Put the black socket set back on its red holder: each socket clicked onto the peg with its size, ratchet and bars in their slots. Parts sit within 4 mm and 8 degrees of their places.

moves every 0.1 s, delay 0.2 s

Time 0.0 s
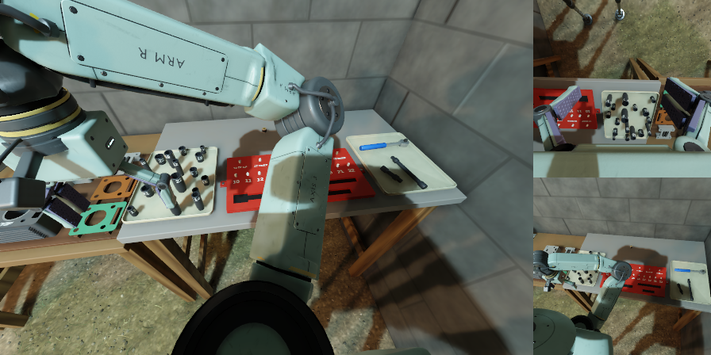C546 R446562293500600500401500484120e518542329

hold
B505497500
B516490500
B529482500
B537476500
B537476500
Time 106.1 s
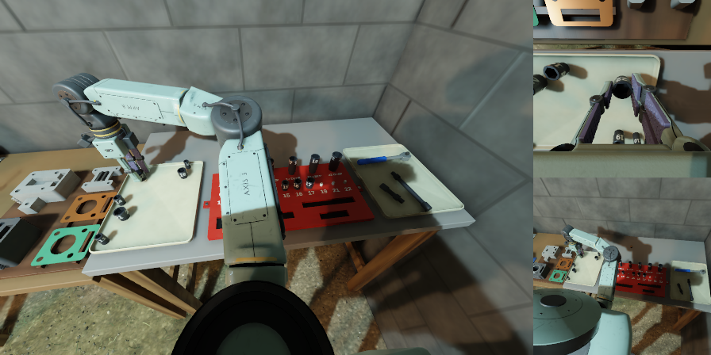C546 R399606357500600500487500599029e486553335

hold
R500496500
R500489500
R500477499
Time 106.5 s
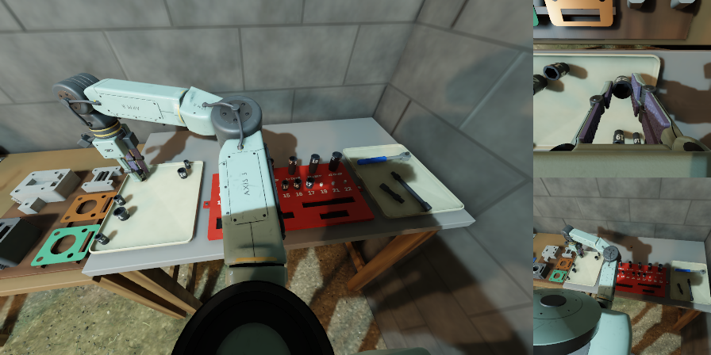C546 R399606357500600500487500599029e486553335

R502463499
R514457500
R532460499
R548474499
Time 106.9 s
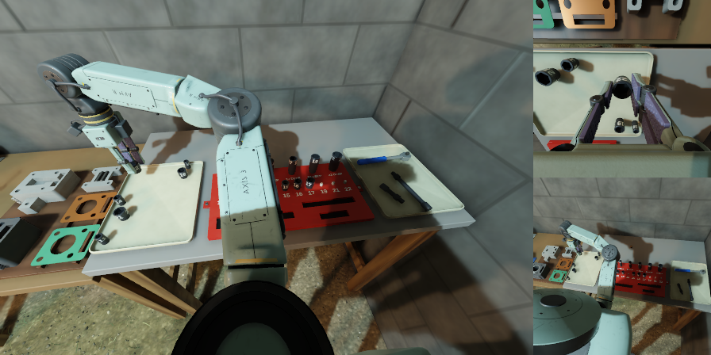C546 R401592357500600500487500599029e487546333

R557488498
R562497498
R563500497
R563500497
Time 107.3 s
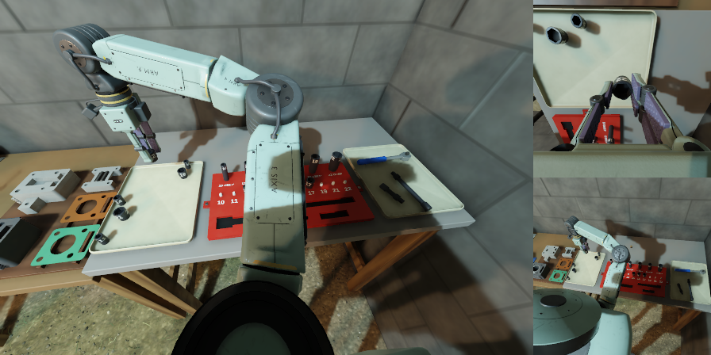C546 R421585356500600501487499599029e503542332

R564500497
R563500498
R562500498
R564500498
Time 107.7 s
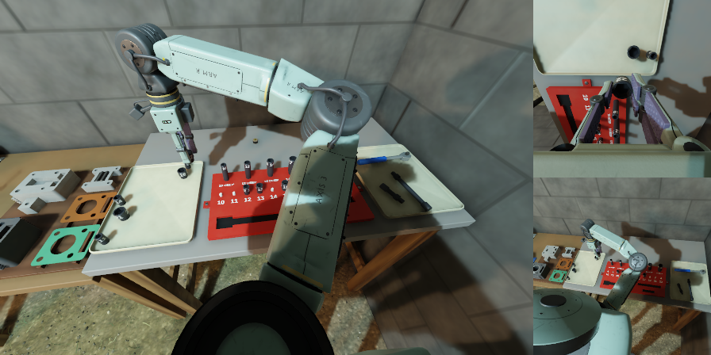C546 R447585355500600501487499599029e528542326

R564500497
R562500497
R563500498
R563500498e538503462
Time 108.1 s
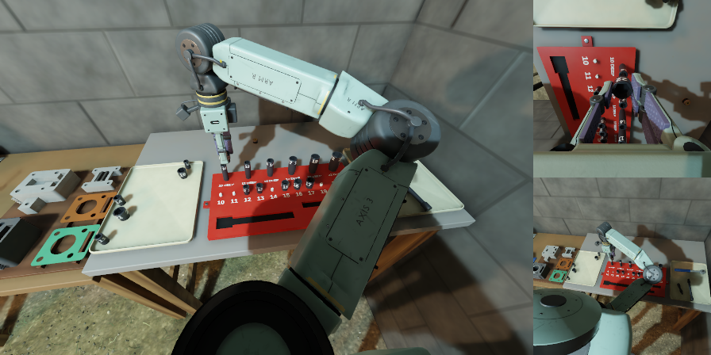C546 R474584354500600501487499599029e549546315

R563500498e534497458
R564500497e531501458
R562500497e525496457
R562500498e521495458
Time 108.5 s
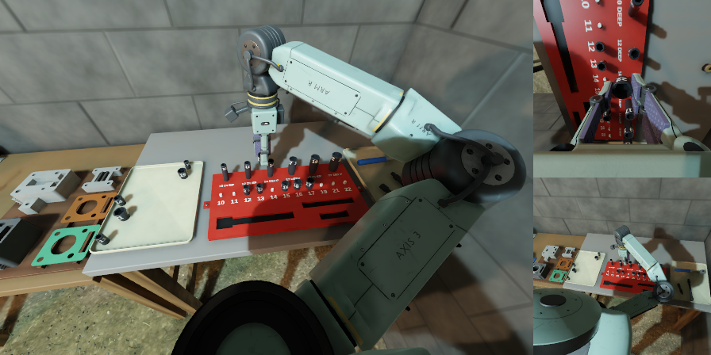C546 R501585353500600500487500599029e566548299

R563499498e518502464
R562500498e515504467
R563500498e510494465
R562501497e508496470
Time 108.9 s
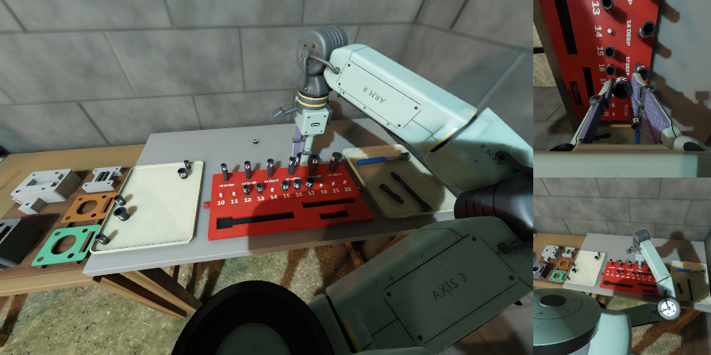C546 R528585352500600500487500599029e576548282

R561504497
R551516498
R534531499
R518534500e504506489
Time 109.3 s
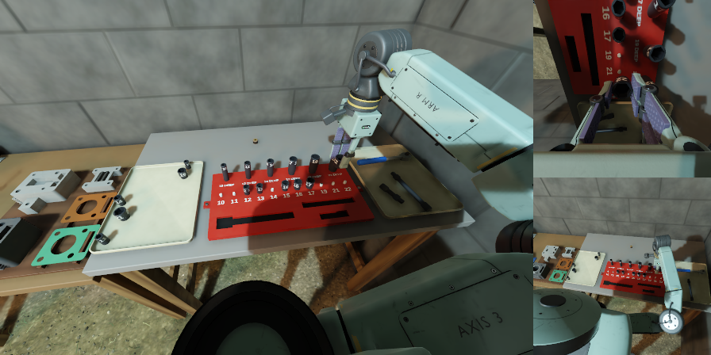C546 R554586351499600500487500599029e581549269

R506526500e500495492
R500514500
R499506500
hold
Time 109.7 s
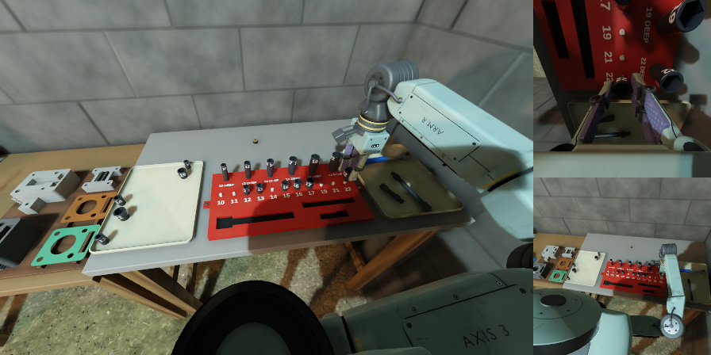C546 R561598351500600500486500599029e583552264

hold
hold
R500500500
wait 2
R500503500
R500506500
R500508500
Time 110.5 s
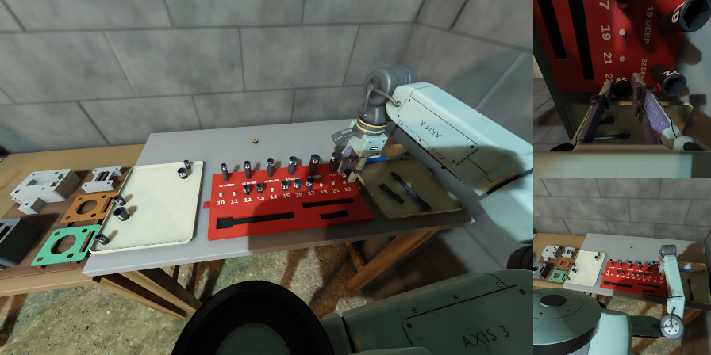C546 R561599351500600500487500599029e583553264

R500509500
R500509500
R500510500
R500509500
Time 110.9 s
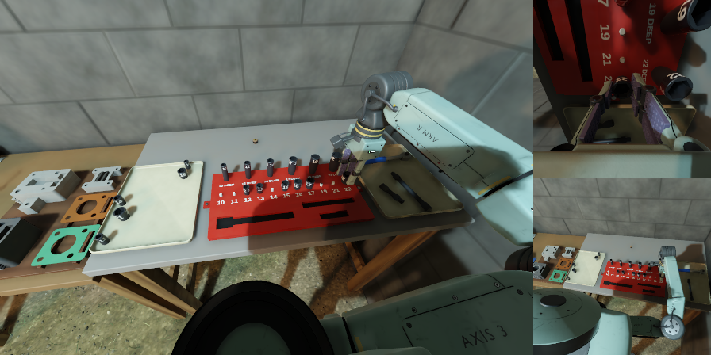C546 R561602351500600500487500599029e583554264

hold
hold
R500502500
R500499500
R500498500
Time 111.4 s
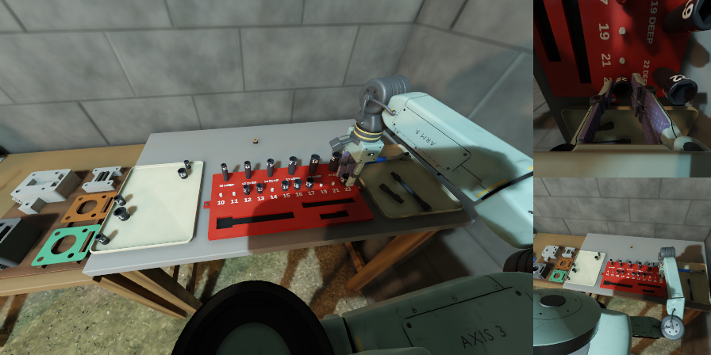C546 R561604351501600500487500599029e583555264

hold
hold
R500499500500500500514
R500499500500500500512
hold
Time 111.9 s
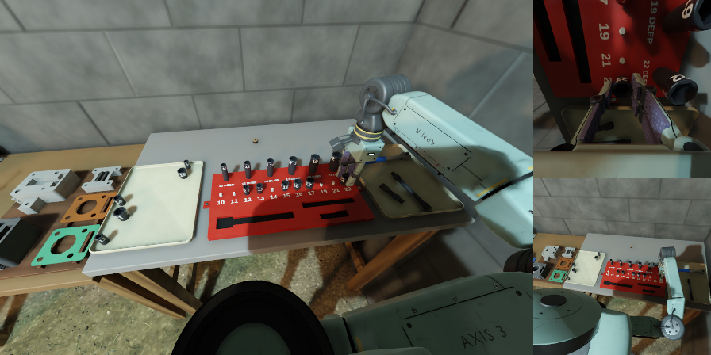C546 R561604351500600500487500599029e583554264

hold
R500500500
hold
R500496500
R500489500
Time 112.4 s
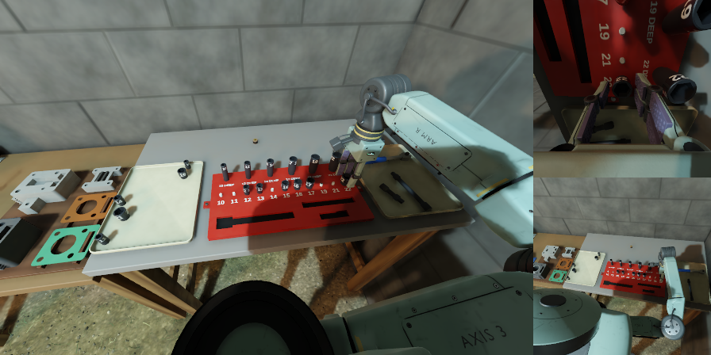C546 R561603351500600500487500599041e583554264

R493480499
R482472498
R466475497
R450486495
